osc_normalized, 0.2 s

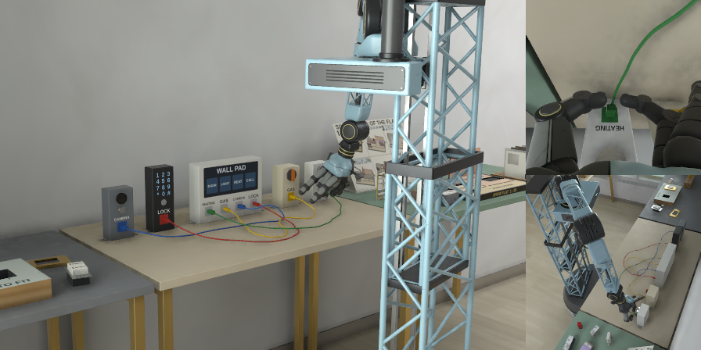R 527 -449 31, 38 0 -93, 14 99 5, 20, tips 0 -22 158, 30 125 157, 0 21 160, -30 125 157. Base. Camera -912 1798 638, 60 -77 -20, -79 -62 1

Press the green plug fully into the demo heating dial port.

[0.000, 0.001, -0.003, 0.000, 0.000, 0.000, 0.75, 0.000, 0.006, 0.001, 0.000, 0.000, 0.000, 0.000, -0.008, -0.003, 0.000, 0.000, 0.000, 0.000, 0.000, 0.000]
